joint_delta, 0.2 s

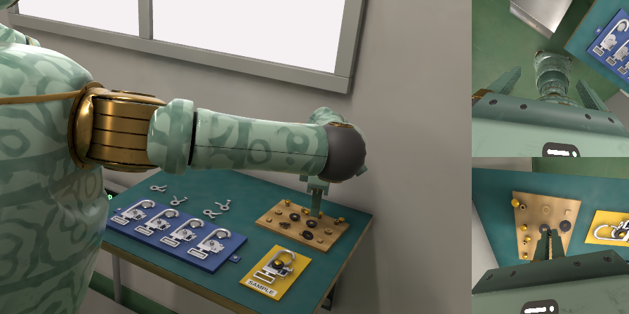R joints 78 71 -82 79 112 -92 128, 479 -517 66, 1 -1 -100, -100 4 -1, 7. L joints 128 29 -113 135 126 -79 121, 318 99 199, 0 0 -100, 1 -100 0, 110. Torso joints 304. Camera -477 -493 629, 89 16 -42, 21 -98 6

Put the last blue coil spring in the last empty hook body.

R513515476551500504339499 L501501501500501500500500
